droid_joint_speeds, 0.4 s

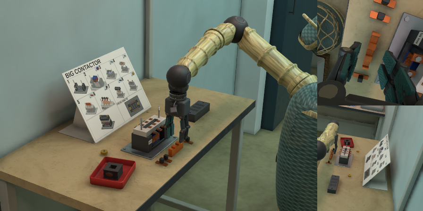R joints 119 20 79 113 -65 -80 2, 565 108 76, 0 0 -100, 100 -8 0, 46. Torso joints 442. Camera -101 1670 937, 39 -83 -40, -90 -44 1

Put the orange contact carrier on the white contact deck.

[-0.06, -0.02, -0.06, 0.02, -0.06, 0.06, 0.00, 0.72, -0.001]
